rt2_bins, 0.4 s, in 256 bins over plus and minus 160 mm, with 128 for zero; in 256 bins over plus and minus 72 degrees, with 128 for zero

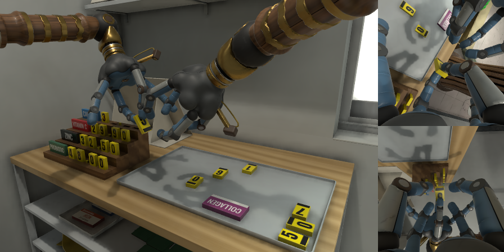R 546 -122 205, 21 76 -62, -54 62 57, 54, tips 0 -37 179, 36 1 178, 1 37 178, -37 -1 178. L 577 -32 204, -28 -50 -82, -29 -77 57, 8, tips 0 15 178, 132 0 168, 0 -13 178, -131 0 168. Base. Camera -33 -386 377, 91 32 -28, 32 -95 -2

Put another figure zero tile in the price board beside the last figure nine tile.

0 140 108 111 107 158 96 179 128 127 128 128 128 128 128 129 128 128 129 128 161 182 139 139 91 93 255 128 128 128 120 128 133 128 128 128 136 128 132 128 128 128
